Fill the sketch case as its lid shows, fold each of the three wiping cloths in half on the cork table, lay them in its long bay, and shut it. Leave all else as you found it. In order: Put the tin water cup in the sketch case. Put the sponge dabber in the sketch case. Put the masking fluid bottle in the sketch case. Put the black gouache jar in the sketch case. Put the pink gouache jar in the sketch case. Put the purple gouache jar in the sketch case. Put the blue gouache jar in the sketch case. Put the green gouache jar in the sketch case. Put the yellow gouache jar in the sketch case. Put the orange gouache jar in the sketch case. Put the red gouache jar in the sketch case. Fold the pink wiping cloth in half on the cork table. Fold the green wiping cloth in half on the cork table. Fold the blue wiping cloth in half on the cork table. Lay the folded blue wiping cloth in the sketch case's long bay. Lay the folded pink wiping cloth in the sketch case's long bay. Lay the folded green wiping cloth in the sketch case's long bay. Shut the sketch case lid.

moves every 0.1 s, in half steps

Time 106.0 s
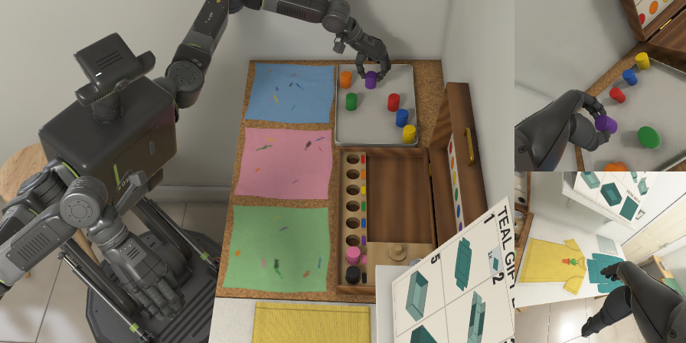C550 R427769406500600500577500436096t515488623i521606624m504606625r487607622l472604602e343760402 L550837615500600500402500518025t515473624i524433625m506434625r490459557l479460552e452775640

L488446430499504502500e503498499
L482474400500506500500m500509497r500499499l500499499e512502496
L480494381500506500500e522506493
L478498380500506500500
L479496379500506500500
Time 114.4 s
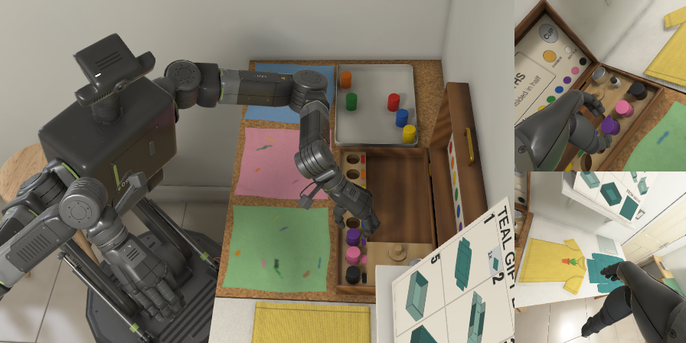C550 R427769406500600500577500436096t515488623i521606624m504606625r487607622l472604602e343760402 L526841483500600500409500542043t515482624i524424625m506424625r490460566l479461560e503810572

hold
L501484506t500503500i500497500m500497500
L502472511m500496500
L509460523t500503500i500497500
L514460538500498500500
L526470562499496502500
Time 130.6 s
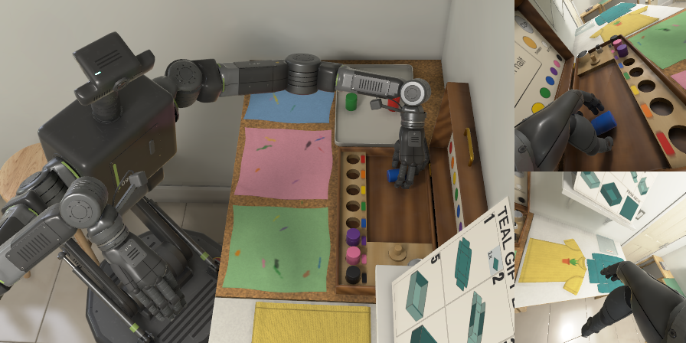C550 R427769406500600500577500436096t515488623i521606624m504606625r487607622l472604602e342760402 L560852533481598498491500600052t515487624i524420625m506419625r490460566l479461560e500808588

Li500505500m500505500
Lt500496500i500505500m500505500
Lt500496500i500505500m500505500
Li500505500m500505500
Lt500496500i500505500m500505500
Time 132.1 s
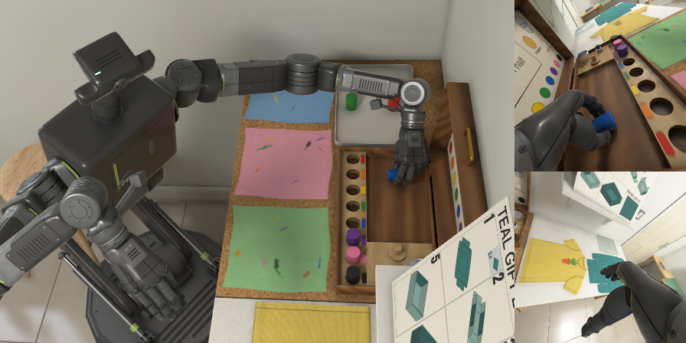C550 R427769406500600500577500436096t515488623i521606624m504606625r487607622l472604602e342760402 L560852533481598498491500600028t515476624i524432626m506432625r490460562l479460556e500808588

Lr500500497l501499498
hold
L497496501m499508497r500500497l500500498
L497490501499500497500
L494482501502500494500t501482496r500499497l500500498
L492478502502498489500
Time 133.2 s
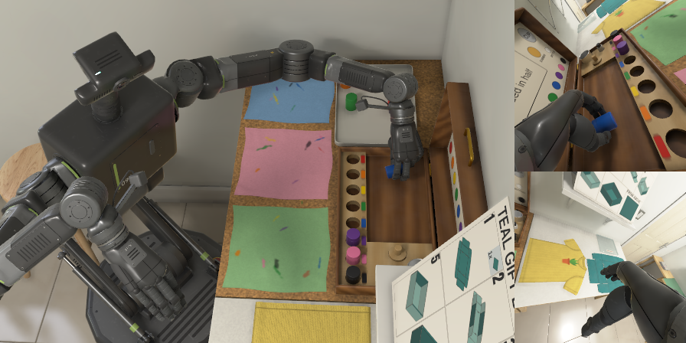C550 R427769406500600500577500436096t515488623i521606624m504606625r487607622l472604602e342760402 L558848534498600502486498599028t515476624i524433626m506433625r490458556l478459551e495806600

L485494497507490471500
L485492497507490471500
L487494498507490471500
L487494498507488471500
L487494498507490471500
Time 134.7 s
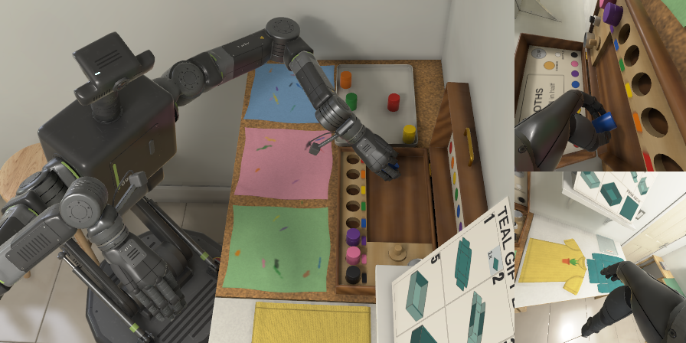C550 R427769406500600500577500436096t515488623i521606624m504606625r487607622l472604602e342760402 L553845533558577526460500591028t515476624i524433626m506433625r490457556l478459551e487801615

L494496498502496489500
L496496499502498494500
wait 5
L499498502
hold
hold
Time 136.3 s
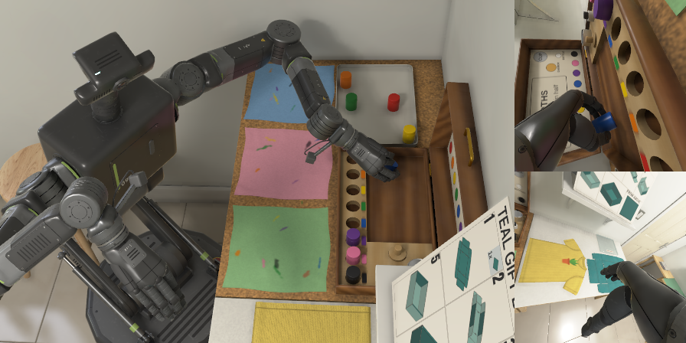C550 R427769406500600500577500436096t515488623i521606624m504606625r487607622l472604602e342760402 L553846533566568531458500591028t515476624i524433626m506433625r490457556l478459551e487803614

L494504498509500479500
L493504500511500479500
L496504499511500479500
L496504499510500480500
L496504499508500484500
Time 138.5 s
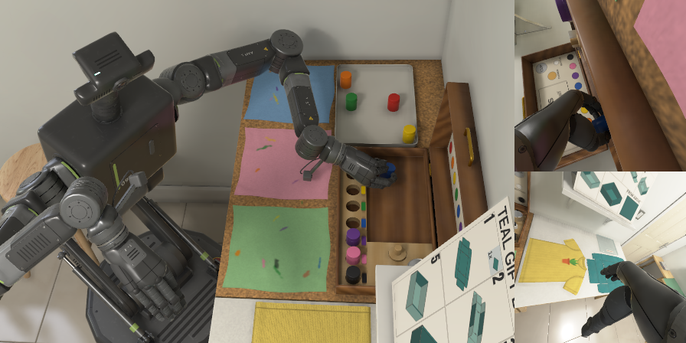C550 R427769406500600500577500436096t515488623i521606624m504606625r487607622l472604602e342760402 L552850533580547537458500591028t515476624i524433626m506433625r490457556l478459551e487809612

hold
L497496501
hold
hold
hold
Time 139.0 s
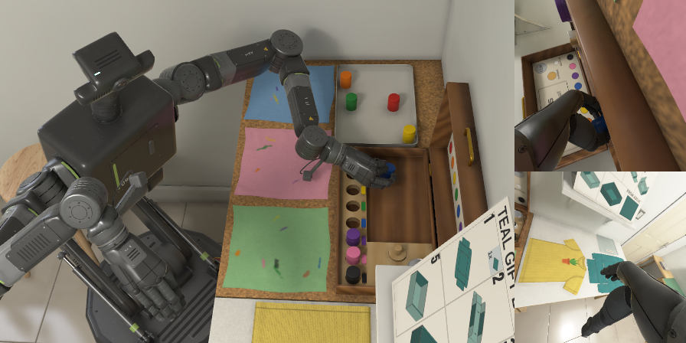C550 R427769406500600500577500436096t515488623i521606624m504606625r487607622l472604602e343760402 L552850533580547537458500591028t515476624i524433626m506432625r490457556l478459551e487809612

hold
hold
L500498500t501491498i499505499m500504499
Lt499500500i500501500m500501500
Lt500501500i500499500m500499500
Lt500501500i500498500m500498500
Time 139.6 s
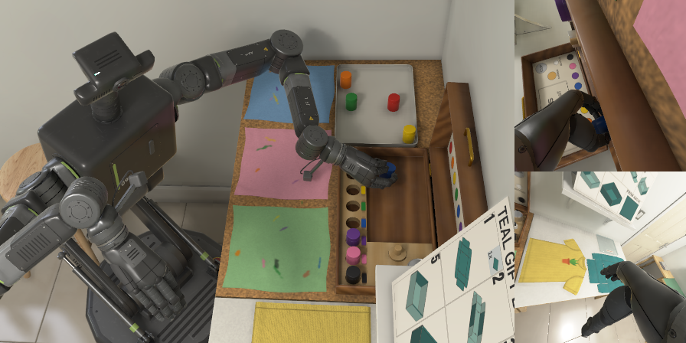C550 R427769406500600500577500436096t515488623i521606624m504606625r487607622l472604602e342760402 L552850533580547537458500591032t515478625i524432626m506431625r490457556l478459551e487809612

Lt500501500i500497500m500497500
Lt500502500i500497500m500497500
Lt500507500i500492500m500493500r500502504l500501502
Lt500505500r500501504l500502505
Lr500502507l500501504
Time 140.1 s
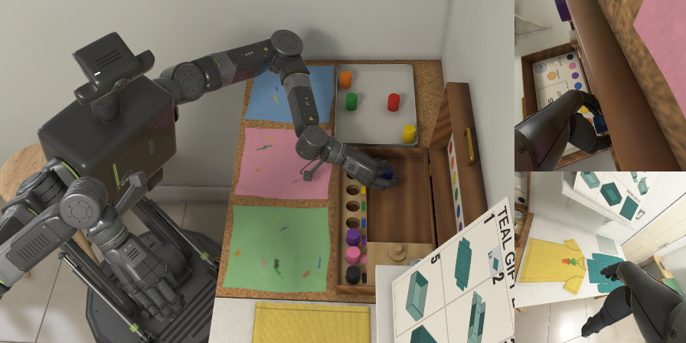C550 R427769406500600500577500436096t515488623i521606624m504606625r487607622l472604602e342760402 L552850533580547537458500591045t515483625i524423626m506424626r490458559l478460554e487809612

hold
Lr500500503l500500502
Lr500500502
Lr500500502
Ll501500502
Lr500500502
hold
Ll500500501
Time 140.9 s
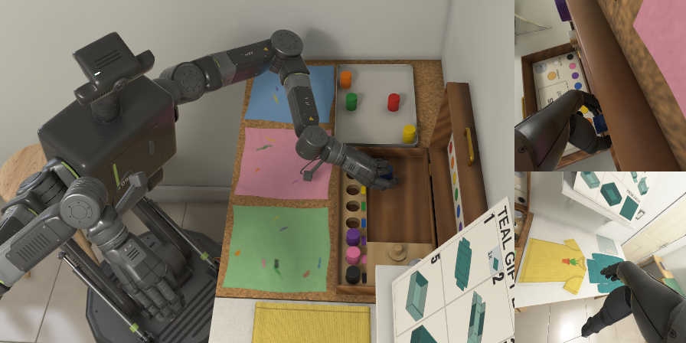C550 R427769406500600500577500436096t515488623i521606624m504606625r487607622l472604602e342760402 L552850533580547537458500591046t515484625i524423626m506423626r490459566l479460559e487809612

Lr500501500l500501501
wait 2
L497490501t500503500i500497500m500496500
L497480501
L497466501
L496456499
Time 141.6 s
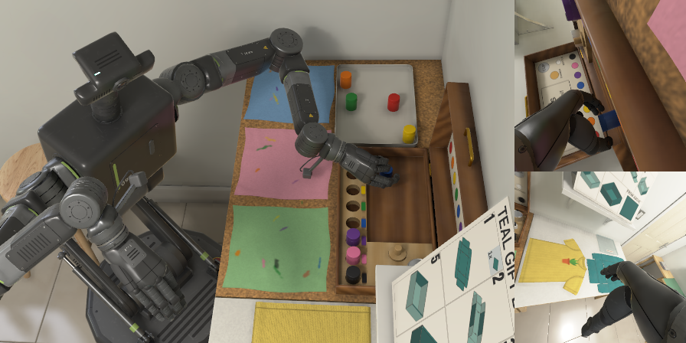C550 R427769406500600500577500436096t515488623i521606624m504606625r487607622l472604602e342760402 L552846533580547537458500591052t514486625i524420626m506419626r490460566l478461559e487808612

L496450499496496502500
L497452498490492508500
L498468499483486515500
L500480500479482522500
L502492501476480522500
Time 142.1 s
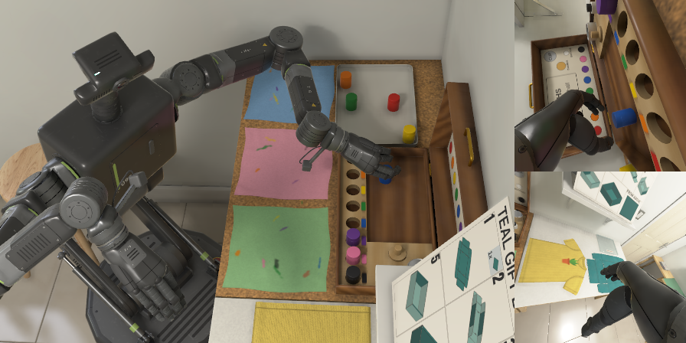C550 R427769406500600500577500436096t515488623i521606624m504606625r487607622l472604602e342760402 L551839533571560538449505586052t514487625i524420626m506419626r490460566l478461559e488806612

L502490501475480524500
L500492500475480524500
L500492500475480524500
L502494501476480522500
L502492501476478522500
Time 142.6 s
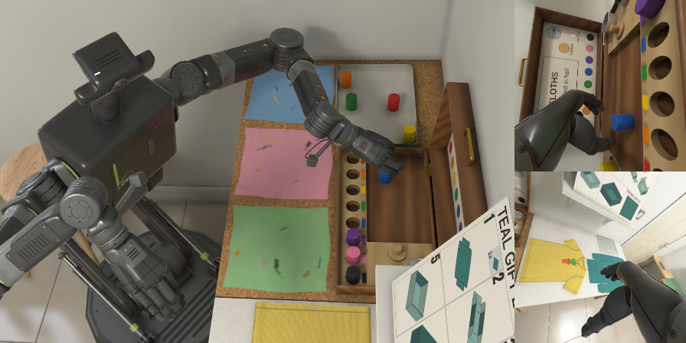C550 R427769406500600500577500436096t515488623i521606624m504606625r487607622l472604602e342760402 L551839533551579534435510575052t514487625i524420626m506419626r490460566l478461559e489806610

L503492502475478524500
L502494501475480524500
L502494504475480524500
L501494503475480524500
L501492503476480522500
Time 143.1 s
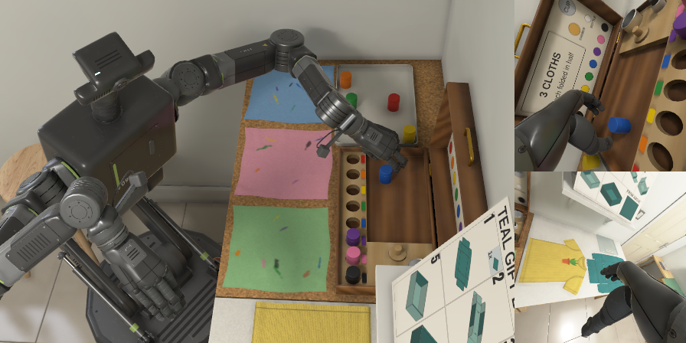C550 R427769406500600500577500436096t515488623i521606624m504606625r487607622l472604602e342760402 L551839533529593523421509561052t514487625i524420626m506419626r490460566l478461559e490805609

L502494501476480522500
L502494501476480522500
L502494504475480524500
L501494503477480521500e499490504
L499496504481482518500
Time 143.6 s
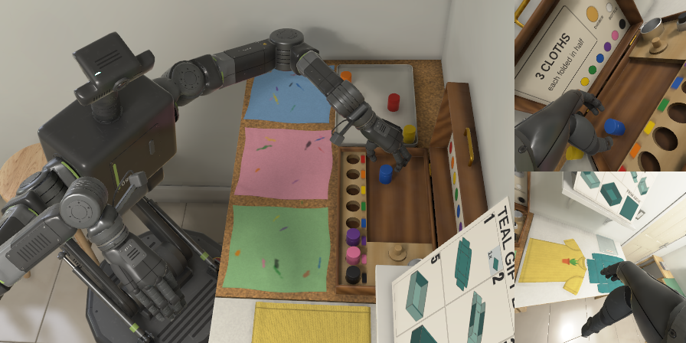C550 R427769406500600500577500436096t515488623i521606624m504606625r487607622l472604602e342760402 L551838532508599508411504545052t514487625i524420626m506419626r490460566l478461559e490805610

L501500503484486513500
L501506503488490511500
L499512502493494507500
L499514502
L497510501499500502500
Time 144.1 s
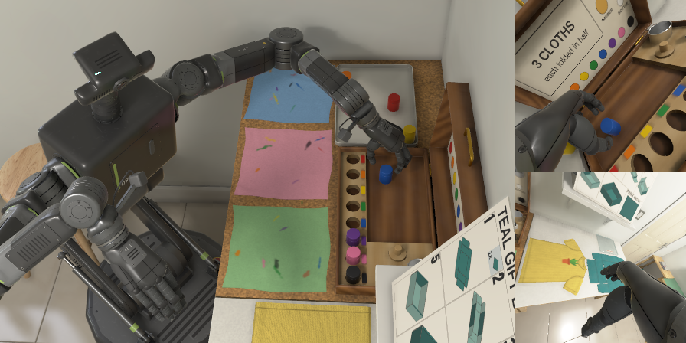C550 R427769406500600500577500436096t515488623i521606624m504606625r487607622l472604602e342760402 L551841533501600501408500539052t514487625i524420626m506419626r490460566l478461559e490804610

hold
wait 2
L500500500500502500500
L500502500498506499500
L501506503498508499500
L501506506500510500500
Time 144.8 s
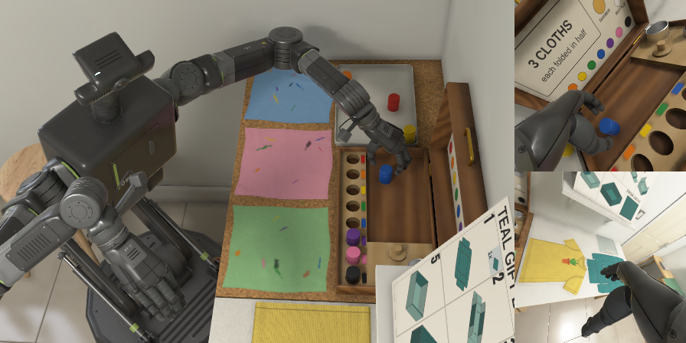C550 R427769406500600500577500436096t515488623i521606624m504606625r487607622l472604602e342760402 L551842533501600500409501542052t514487625i524420626m506419626r490460566l478461559e489804611

L502508504500510500500
L502510501500510500500
L499516502500508500500
L499522502
L499522502
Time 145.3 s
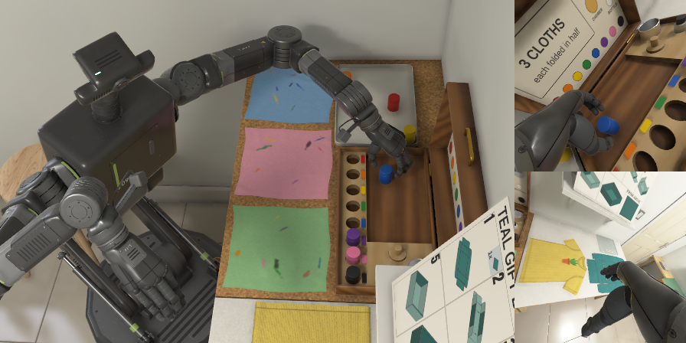C550 R427769406500600500577500436096t515488623i521606624m504606625r487607622l472604602e342760402 L552846533500600500413500549052t514487625i524420626m506419626r490460566l478461559e488804612

L498516499
hold
L497500501
hold
hold
Lt501494500i500506500m500505500
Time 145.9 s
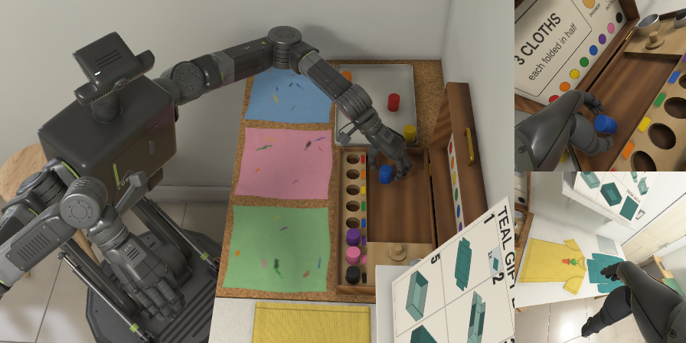C550 R427769406500600500577500436096t515488623i521606624m504606625r487607622l472604602e342760402 L552848533500600500413500549052t514487625i524420626m506419626r490460566l478461559e488805612

hold
Lm500505500
Lt500495500i500506500m500505500
Lt500496500i500507500m500505500
Lt500496500i500507500m500505500
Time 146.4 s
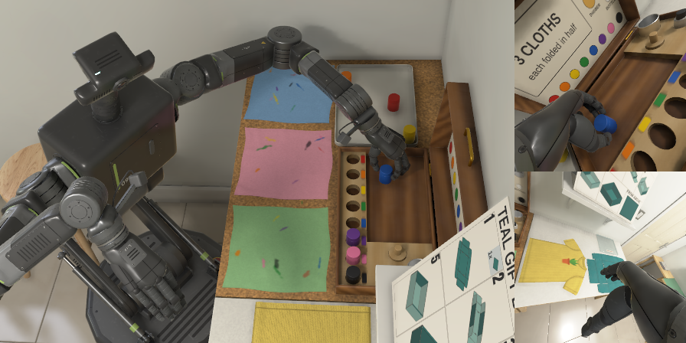C550 R427769406500600500577500436096t515488623i521606624m504606625r487607622l472604602e342760402 L552848533500600500413500548034t515478625i524430626m506428626r490460566l478461559e488805612

Lt500495500i500507500m500505500
Lt500495500i500507500m500505500
Lt500500499i500502500m500506500
Lm500506500
Lt500497500i499503499m500501500
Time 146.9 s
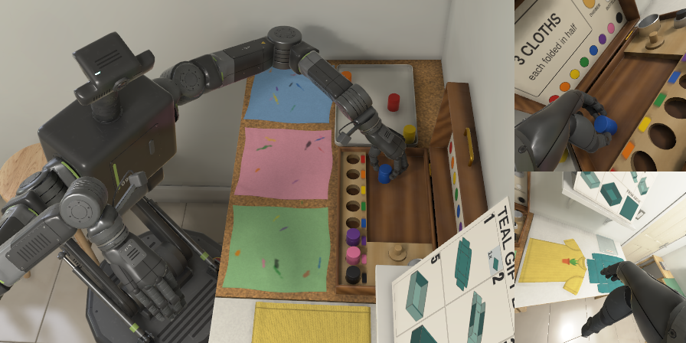C550 R427769406500600500577500436096t515488623i521606624m504606625r487607622l472604602e342760402 L552848533500600500413500548030t515479624i524434626m506435626r490460566l478461559e488805612

Lt500489498i499507498m500501498
Lt501483497i499509498m500503498r500500497l501500497
Li499509498m500505498
Li499510498m500506498r500500497
Lr500500497l501499497
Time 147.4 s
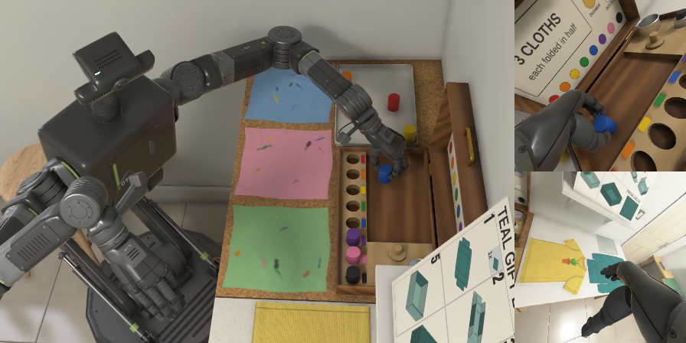C550 R427769406500600500577500436096t515488623i521606624m504606625r487607622l472604602e342760402 L552848533500600500413500548027t514476624i525435626m506434625r490460563l479461557e488805612

Lt502485497i498510497r500500497
hold
Lt502484496m500506498r500500497l500500498
Lt503483496l500500498
Lr500499497l500500498
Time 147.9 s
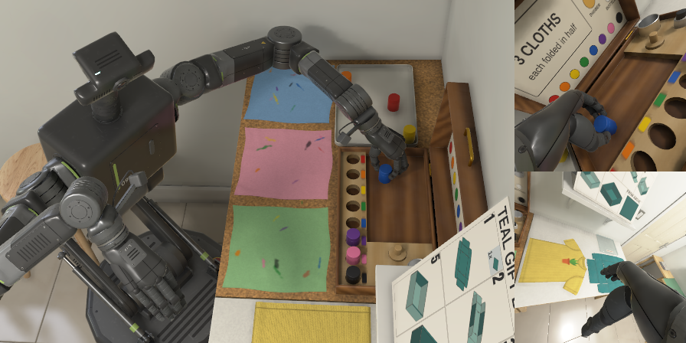C550 R427769406500600500577500436096t515488623i521606624m504606625r487607622l472604602e342760402 L552848533500600500413500548027t514476625i524435626m506434625r490460559l479460553e488805612

Lt503482496i498510497m500506498l500499498
hold
Li498511497r499499499
hold
Lt502481495m500507497r499499499l500499499
Lr500498499
Lt503481495
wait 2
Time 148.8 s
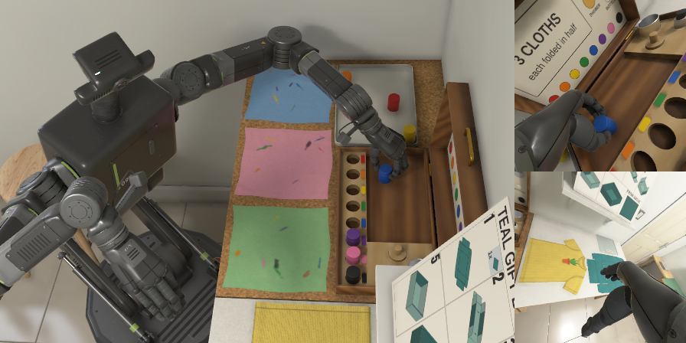C550 R427769406500600500577500436096t515488623i521606624m504606625r487607622l472604602e342760402 L552848533500600500413500548026t515476625i524435626m506434625r490457556l478458550e488805612

L497486501
L498474499
L493458493
L486454481
L471462457499502502500
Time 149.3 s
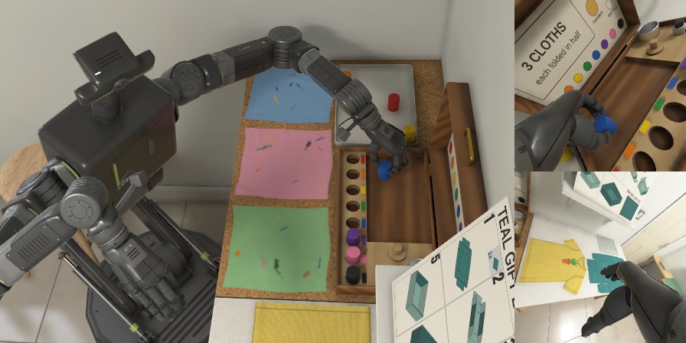C550 R427769406500600500577500436096t515488623i521606624m504606625r487607622l472604602e342760402 L551842532500600500413500548026t515476625i524435626m506434625r490457556l478458550e489804611

L457478434499504502500
L445490416500506500500
L438494409501506498500
L436496408500506500500
L438496409
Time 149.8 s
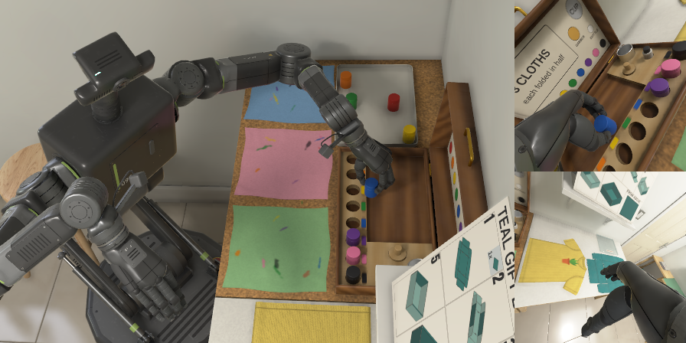C550 R427769406500600500577500436096t515488623i521606624m504606625r487607622l472604602e342760402 L539840513500600500415500552026t515476625i524435626m506434625r490457556l478458550e494811599

L444498418500504500500
L452500428500504500500
L462506444500504500500e511514454
L473512461
L483514479500502500500
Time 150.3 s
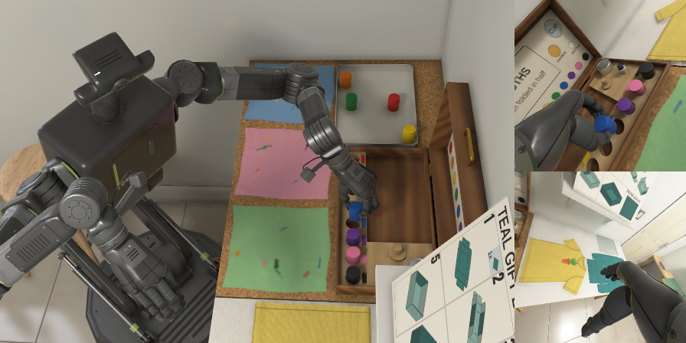C550 R427769406500600500577500436096t515488623i521606624m504606625r487607622l472604602e342760402 L528841498500600500416500554026t515476625i524435626m506434625r490457556l478458550e498816586

L489512488
hold
hold
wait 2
L501498503
L501500503
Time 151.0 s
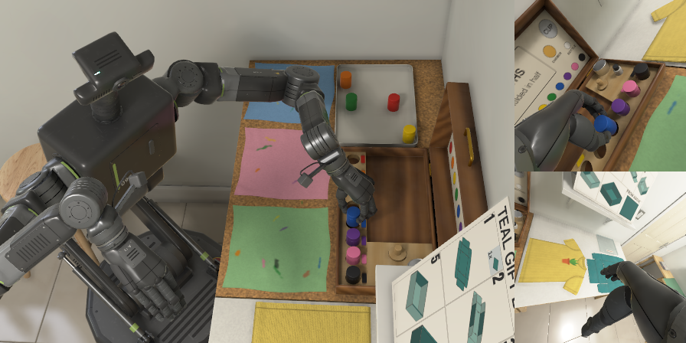C550 R427769406500600500577500436096t515488623i521606624m504606625r487607622l472604602e342760402 L527843496500600500416500555026t515476625i524435626m506434625r490457556l478458550e498817585

L501502503
L499504502
L499504502
L497506501
L499506502
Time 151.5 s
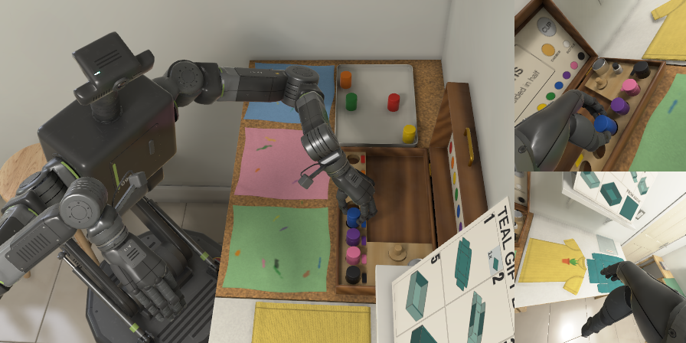C550 R427769406500600500577500436096t515488623i521606624m504606625r487607622l472604602e342760402 L527844496500600500416500555026t515476625i524435626m506434625r490457556l478458550e497818586

L497506501
L499506502
L499508502
L499508502
L499508502
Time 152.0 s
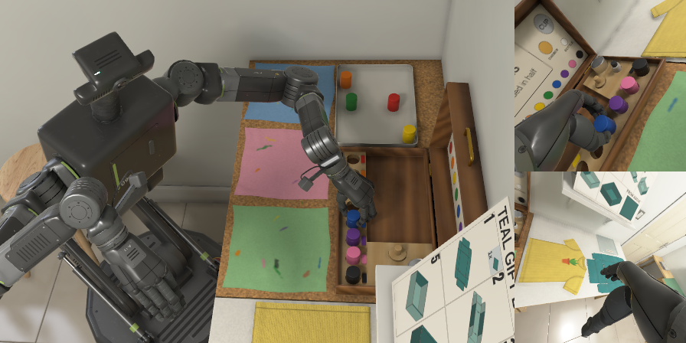C550 R427769406500600500577500436096t515488623i521606624m504606625r487607622l472604602e342760402 L527847496500600500416500555026t515476625i524435626m506434625r490457556l478458550e497818586

L499508502
L499508502
L497506501
L497506501
L497506501
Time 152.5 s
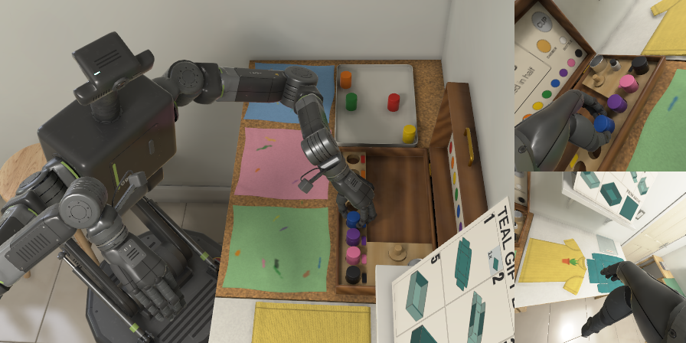C550 R427769406500600500577500436096t515488623i521606624m504606625r487607622l472604602e342760402 L527848496500600499416500555026t515476625i524435626m506434625r490457556l478458550e496819586

L499496502
hold
hold
Lt501481495m499506498
L497498501
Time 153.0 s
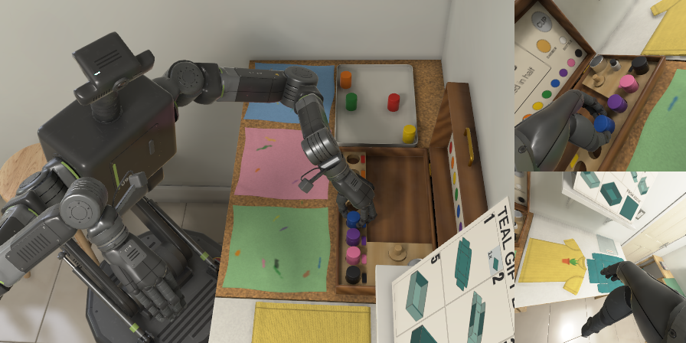C550 R427769406500600500577500436096t515488623i521606624m504606625r487607622l472604602e342760402 L527848496500600500416500555026t515476625i524435626m506434625r490457556l478458550e496819586

hold
Lt501487497i499508498m500504499
Lt501497500i500502500m500501500
Lt501501500i500499500m500499500
Lt501502500i500498500m500499500
Lt501502500i500498500m500498500
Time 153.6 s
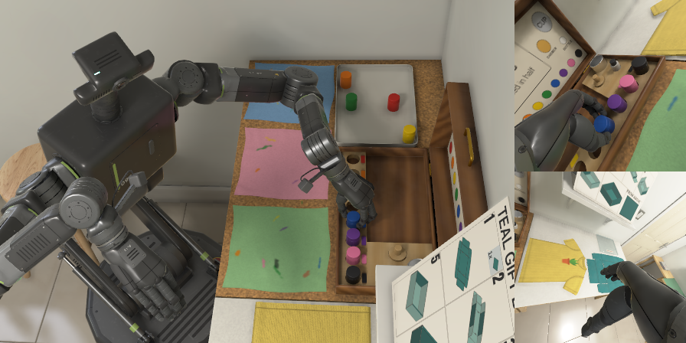C550 R427769406500600500577500436096t515488623i521606624m504606625r487607622l472604602e342760402 L527848496500600500416500555030t515478625i524433626m505433625r490457556l478458550e496819586

Lt500502500i500497500m500497500
Lt500505500i499492500m501493500r500501502l500501501
Lt500505500i499491499m501493500r500503503l500502505
Lt500503500r500502506l500501504
Li500497499r500501504l501502504
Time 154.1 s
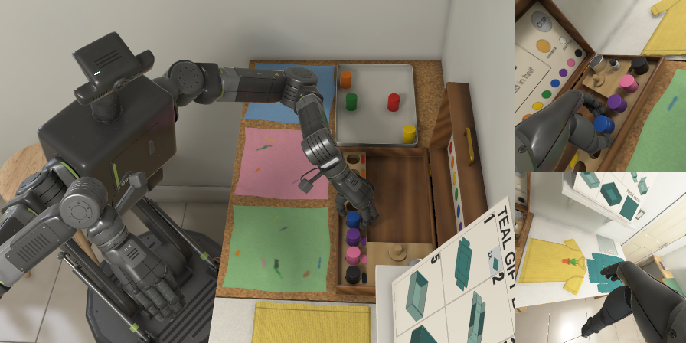C550 R427769406500600500577500436096t515488623i521606624m504606625r487607622l472604602e342760402 L527848496500600500416500555043t515482625i524424626m506425625r490460559l478460554e496819586

Lm500499500l501501504
Li500501500r500499504l501501504
Lt500500499l500499503
Lr500500502l500500502
Lr500500502
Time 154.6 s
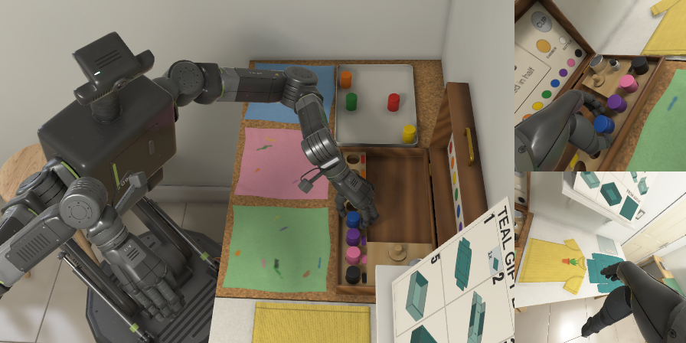C550 R427769406500600500577500436096t515488623i521606624m504606625r487607622l472604602e342760402 L527848496500600500416500555043t515482624i524424625m506424625r490459565l479461559e496819586

L500492500r500501501
L500486500t500500501
L499476502
L497470501
L499466502
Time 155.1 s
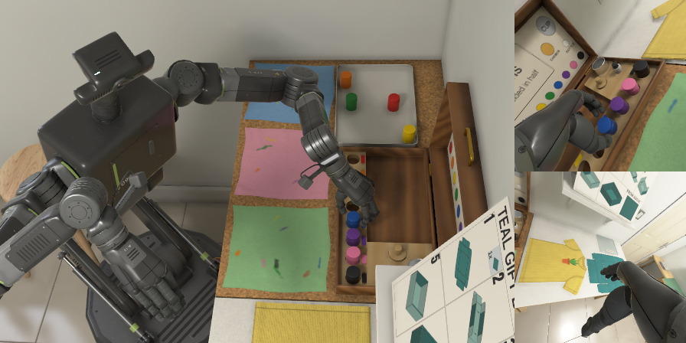C550 R427769406500600500577500436096t515488623i521606624m504606625r487607622l472604602e342760402 L527844496500600500416500555043t515482625i524425625m506424625r490460566l479461559e497818586

L497468501
L499478502
hold
hold
hold
L498486503t500501500i500498500m500498500
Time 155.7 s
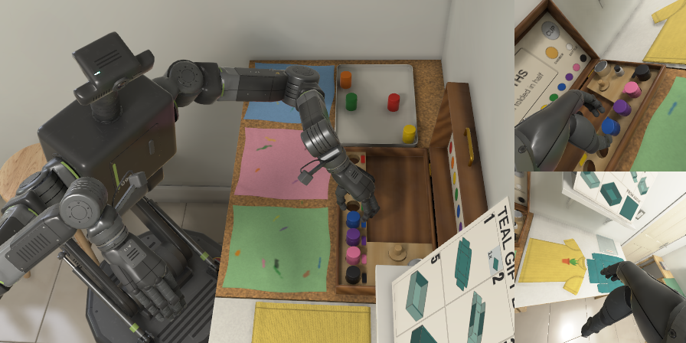C550 R427769406500600500577500436096t515488623i521606624m504606625r487607622l472604602e342760402 L527841496500600500416500555043t515482625i524425625m506424625r490460566l479461559e498817585

L499472509
L501460527500498500500
L502460549500496500500
L505470577500494500500
L505486599500494500500
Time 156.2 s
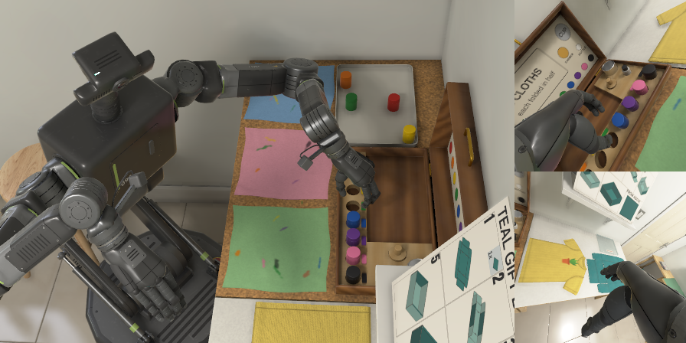C550 R427769406500600500577500436096t515488623i521606624m504606625r487607622l472604602e342760402 L528834504500600500415500553046t515483625i524423625m506422625r490460566l479461559e497813591

L506496614500494500500
L506498619500494500500
L508496620500492500500
L507496621500492500500
L507496621500492500500
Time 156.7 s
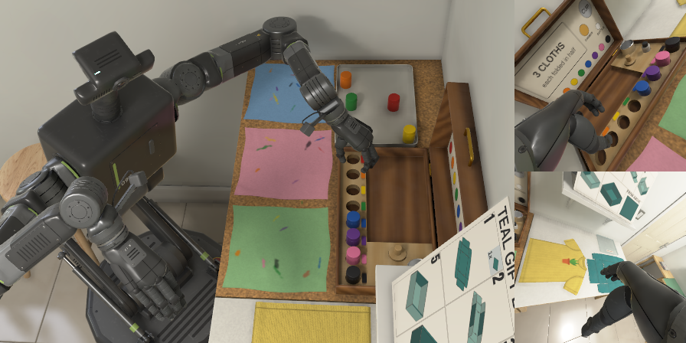C550 R427769406500600500577500436096t515488623i521606624m504606625r487607622l472604602e342760402 L530833532500600499412500548046t515483625i524423625m506422625r490460566l479461559e484797619

L505498620500494500500e412366579
L507498621500492500500e408368560
L508496623500492500500e409386543
L507496621500492500500e416406529
L508496620500494500500
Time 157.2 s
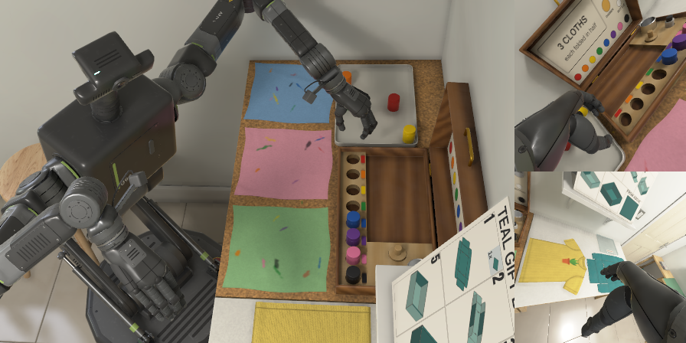C550 R427769406500600500577500436096t515488623i521606624m504606625r487607622l472604602e342760402 L532833560500600500410500543046t515483625i524423625m506422625r490460566l479461559e464768633

L507498621500492500500
L508498623500492500500
L507498621500492500500
L507498617501494498500
L506506607503494499500
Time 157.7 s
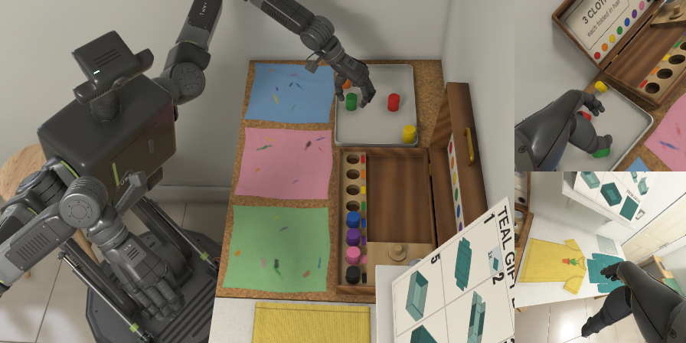C550 R427769406500600500577500436096t515488623i521606624m504606625r487607622l472604602e342760402 L534833589500600499407501537046t515483625i524423625m506422625r490460566l479461559e448759636

L506516590502494501500
L503528562
L502536537
L499532516
L498522506
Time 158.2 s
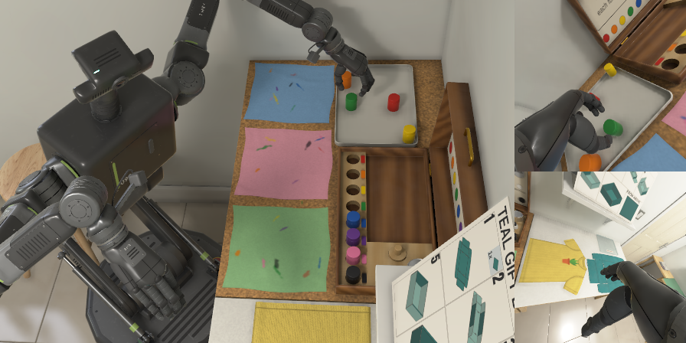C550 R427769406500600500577500436096t515488623i521606624m504606625r487607622l472604602e342760402 L535840603500600500406500535046t515483625i524423625m506422625r490460566l479461559e446761638

L500508500501498498500
hold
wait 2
L498498499
hold
L497504498
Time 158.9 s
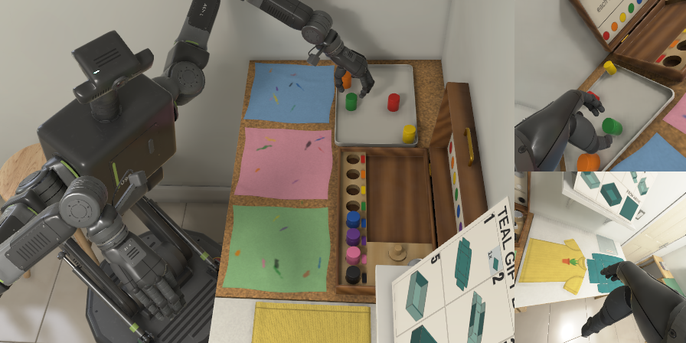C550 R427769406500600500577500436096t515488623i521606624m504606625r487607622l472604602e342760402 L535841603501600500406500534046t515483625i524423625m506422625r490460566l479461559e446761638

L497510498
L497516498499502502500
L498520499
L498522499
L498522499
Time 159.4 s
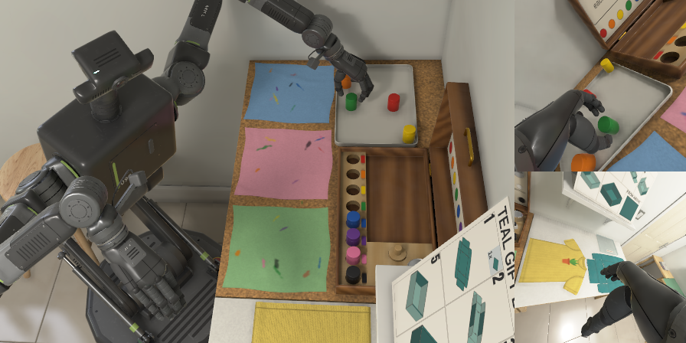C550 R427769406500600500577500436096t515488623i521606624m504606625r487607622l472604602e342760402 L535845603500600499406500535046t515483625i524423625m506422625r490460566l479461559e448762638

L498516499
L500512500
hold
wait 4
L499496497
hold
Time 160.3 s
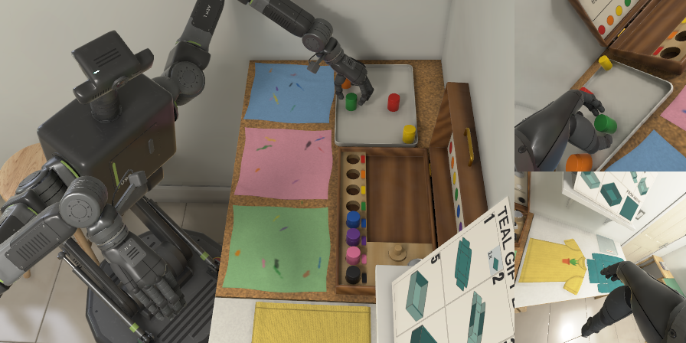C550 R427769406500600500577500436096t515488623i521606624m504606625r487607622l472604602e342760402 L535848603500600500406500535046t515483625i524423625m506422625r490460566l479461559e449763638

hold
hold
Lt500494500i500505500m500505500
hold
Lt500494500i500505500m500505500
Lt500495500i500505500m500505500
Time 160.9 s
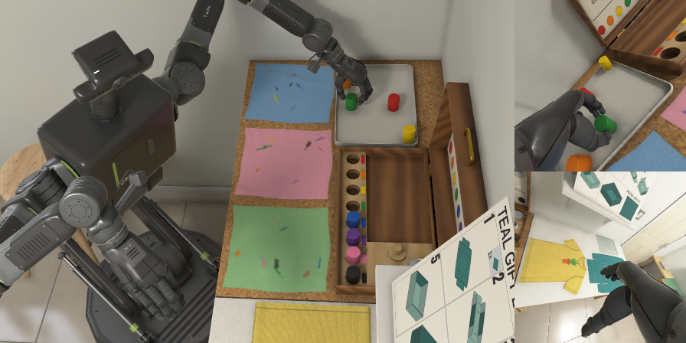C550 R427769406500600500577500436096t515488623i521606624m504606625r487607622l472604602e342760402 L535848603500600500406500535035t515477625i524428625m506428625r490460566l479461559e449763638

Lt500495500i500505500m500505500
Lt500495500i500505500m500505500
Lt500499500i500503500m500503500
Lt500493498i500503499m500503499
Lt501486496i499506498m500505497r500500497l501499498
Lt502480494i499508498m500508497
